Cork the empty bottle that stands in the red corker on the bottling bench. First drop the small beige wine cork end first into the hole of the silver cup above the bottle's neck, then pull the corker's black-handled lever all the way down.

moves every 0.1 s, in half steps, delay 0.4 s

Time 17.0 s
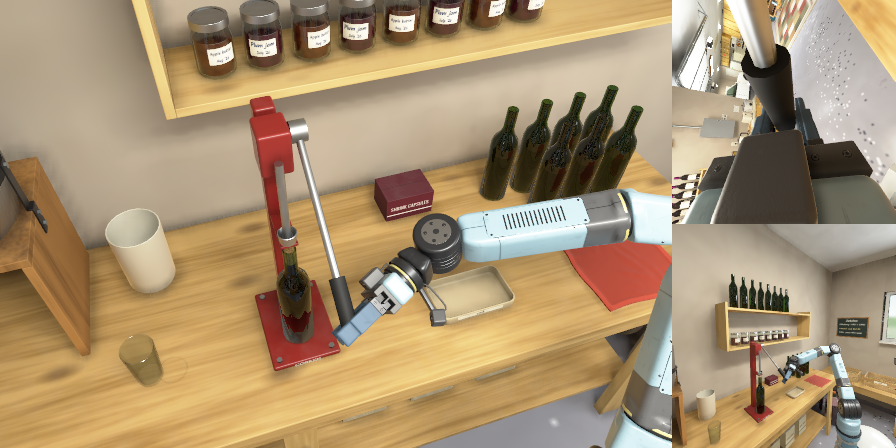C547 R496700370427527437481581556032e648668401

R506446474479502491500e508484473
R511420462472502490500e510480465
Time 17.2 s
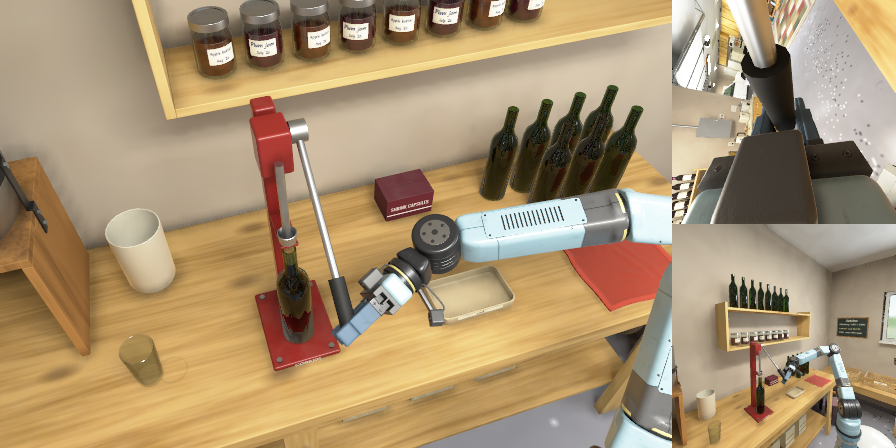C547 R495701370427527437481580557032e648669401

R512404459466502489500
R512392459464502488500
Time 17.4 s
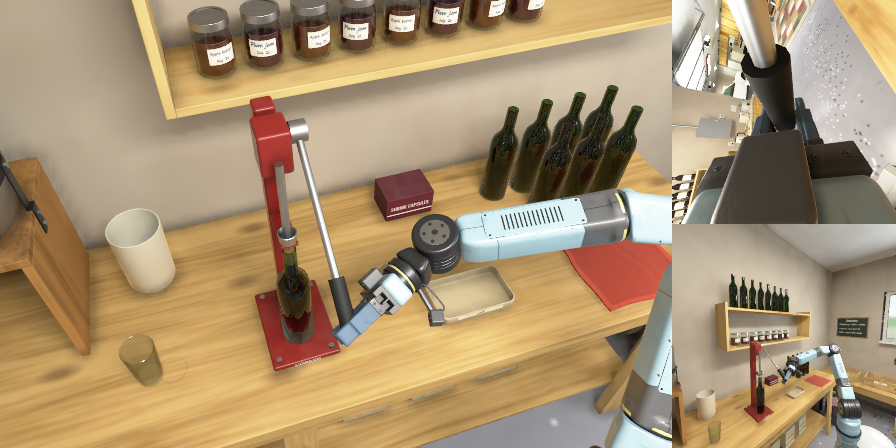C547 R496701370427527437481581556032e648669401

R510386465465500490500
R508384473465500490500e504484470
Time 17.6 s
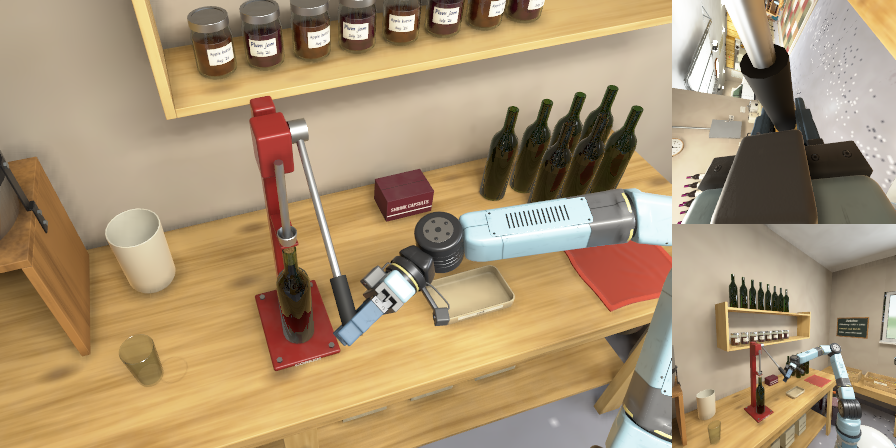C547 R497694366428524435484586549032e649667399

R505382479465500490500e503482471
R504380486465500490500e498486476
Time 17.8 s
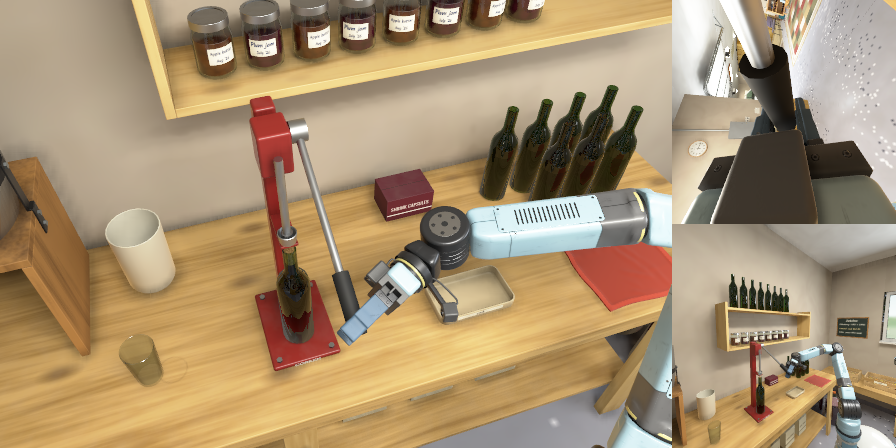C547 R498684361428518433488592537032e650665396

R501380493465500490500e496486480
R498380501465500490500e489486481
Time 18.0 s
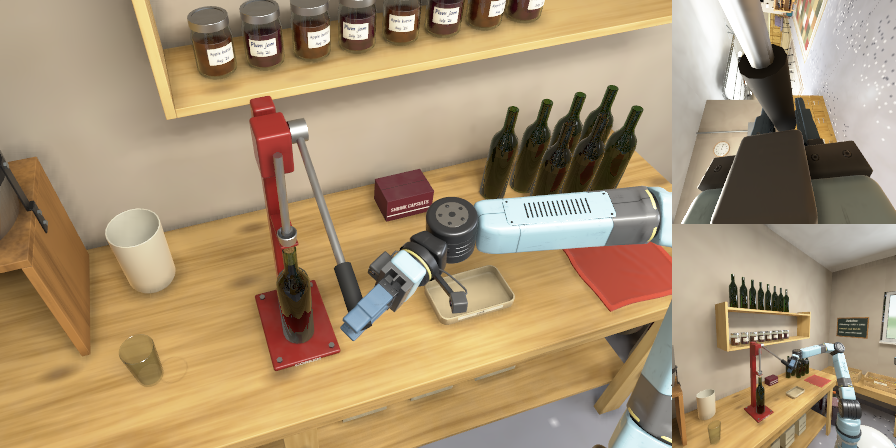C547 R499672358429512431492597525032e652664393

R498380508465500490500e488486482
R495380516465502490500e481486483
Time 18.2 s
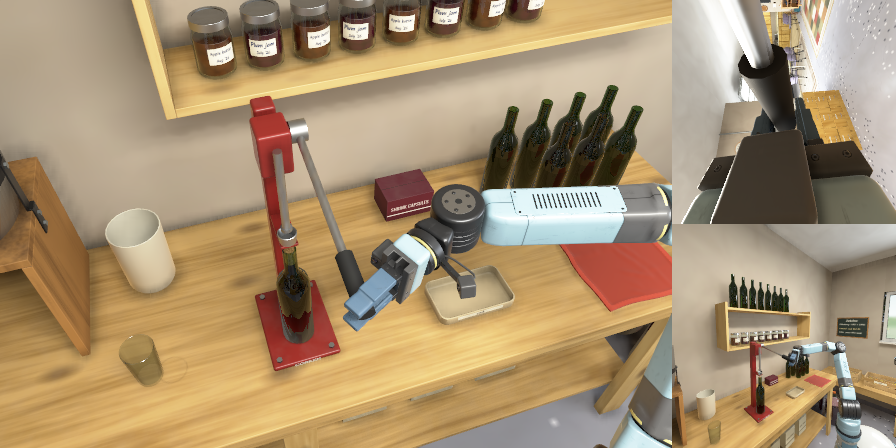C547 R500660355430506429497599512032e652662389

R492380523463502491500e477484483
R489384531464500492500e474484485
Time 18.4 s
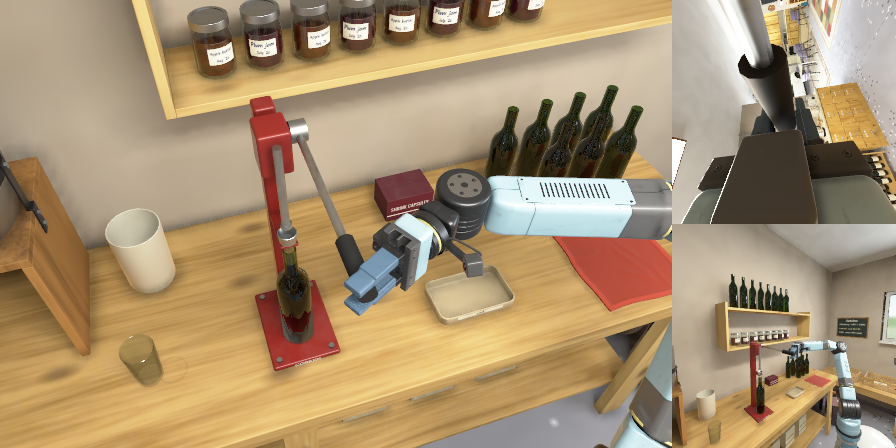C547 R500648355430500429501600499032e652660387

R488386536464500492500
R485388544463500491500
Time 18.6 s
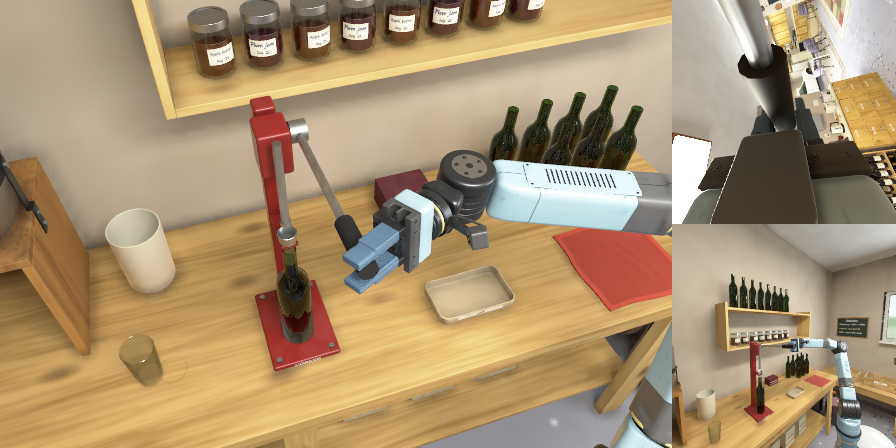C547 R500636356430494429505599486032e650659385

R485392552463502491500
R481398558466502491500e457486487
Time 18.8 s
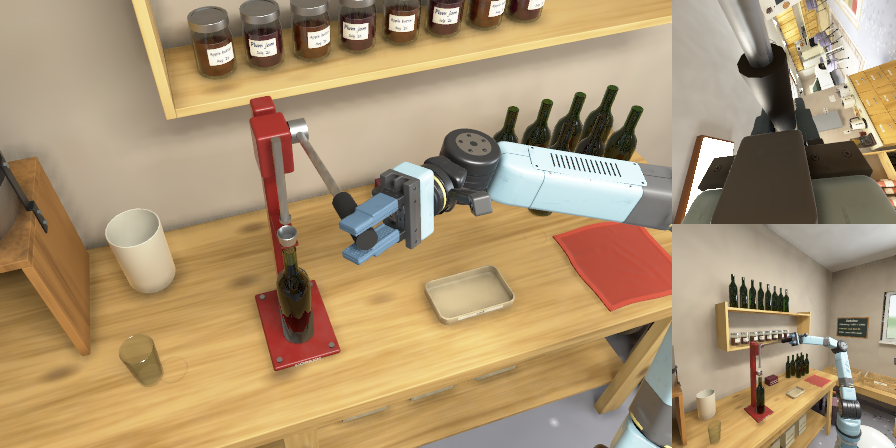C547 R499624358429488431509596473032e648657382

R481404561467502493500e452486487
R481416561468502492500
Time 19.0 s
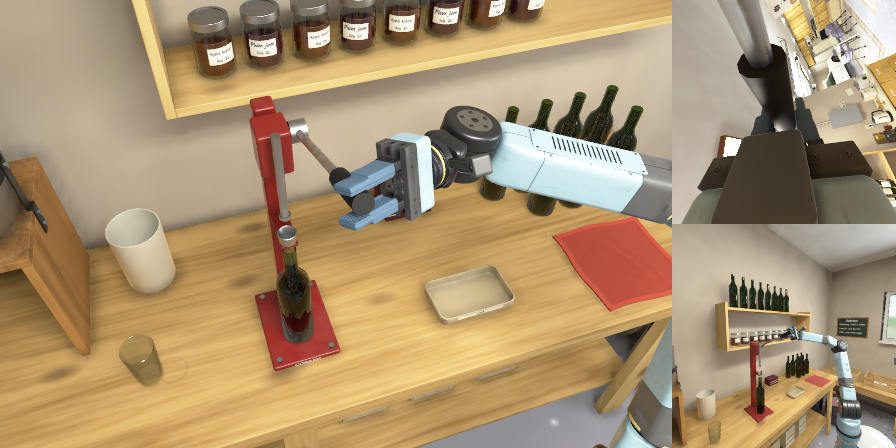C547 R498612362428481433513591461032e645655381

R483428557471502493508
R486442549477500495500
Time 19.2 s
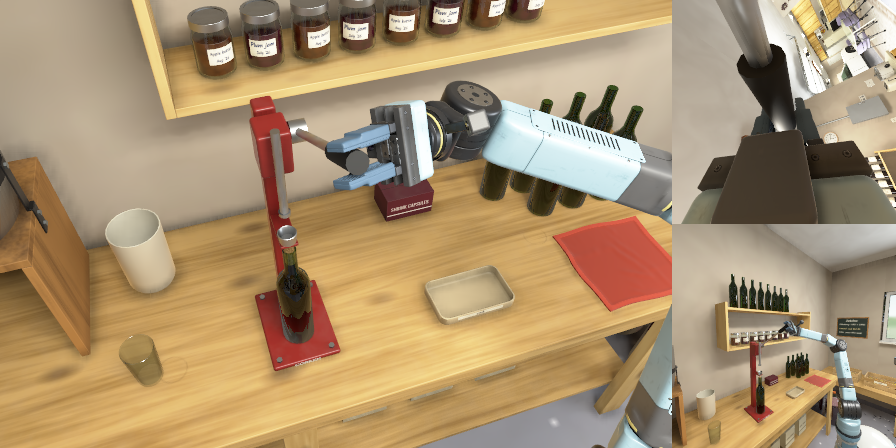C547 R496602368427476436517585449032e641654380

R489458538483502498512
R494476519490502499500
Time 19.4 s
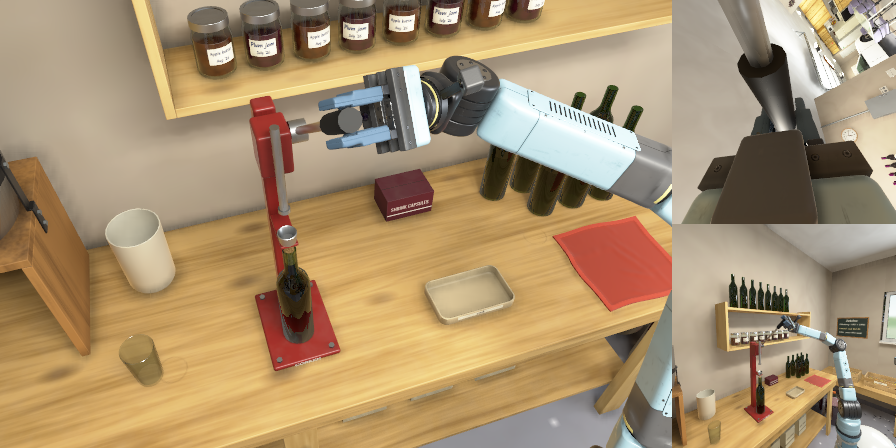C547 R494593374426471439520577440032e636652378

R500486504
hold
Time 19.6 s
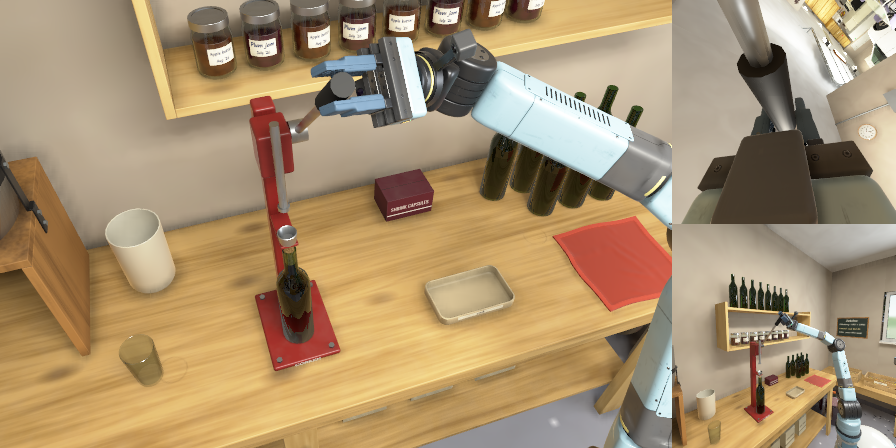C547 R492586380425468442522571433032e631651378

R504496500498498501522
R519502510
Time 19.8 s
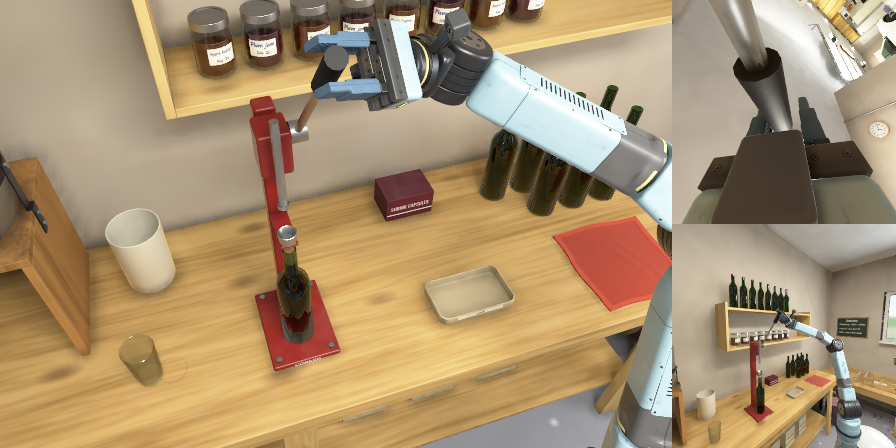C547 R491583384425466444522567429044e628651379

R537512526
R554518537
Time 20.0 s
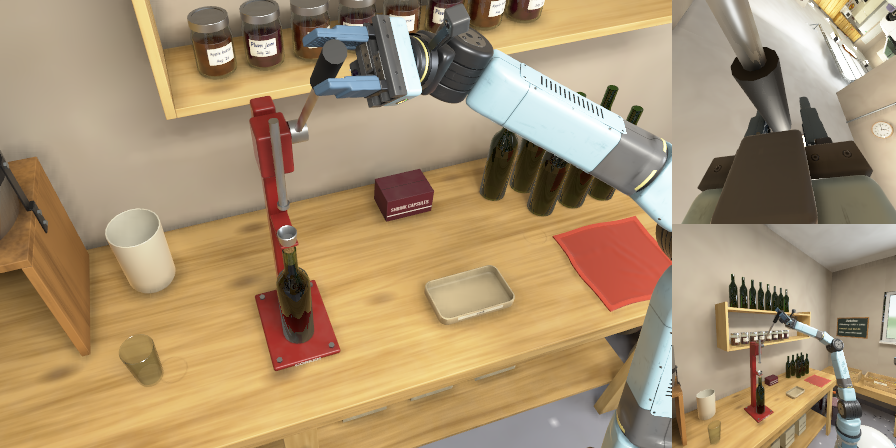C547 R491582384424465444522567429044e628651379

R562524546
R568528549
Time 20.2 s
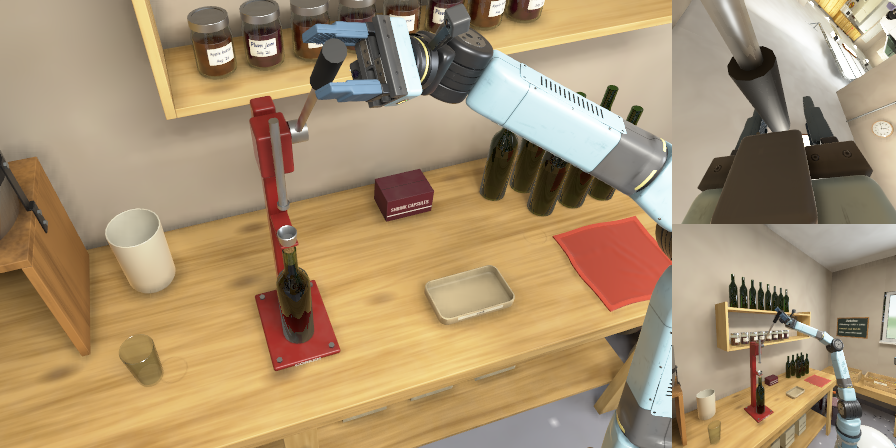C547 R491583384425465444522566429057e628651379

R567528548
R560524543e547514506
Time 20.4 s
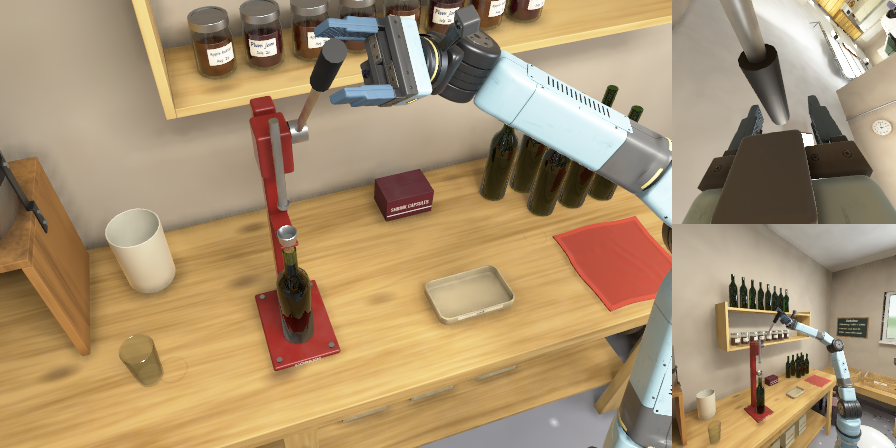C547 R496584387425465444522566428066e631652380

R549520535
R527510517
